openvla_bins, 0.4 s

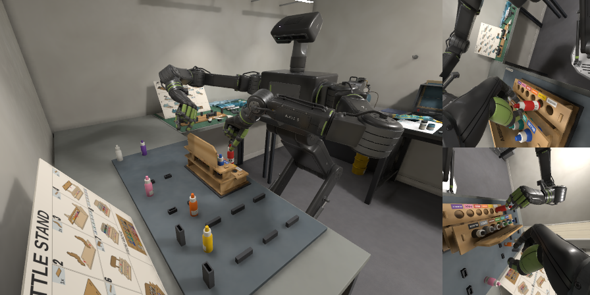R -143 -75 789, -20 98 -7, 90 16 -40, 12, tips 15 28 124, 16 66 126, 7 43 73, -10 40 65, -22 39 59. L 37 -5 784, -40 86 33, 15 41 -90, 6, tips 15 -31 124, 16 -60 125, 7 -45 63, -11 -42 56, -22 -42 51. Base. Camera 1283, -1 -91 -42

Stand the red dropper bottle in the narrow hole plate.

87 175 97 110 142 148 32 128 128 128 128 128 128 128 128 128 128 128 128 128 128 128 97 119 170 128 133 131 0 128 128 128 128 128 128 128 128 128 128 128 128 128 128 128 128 128 128
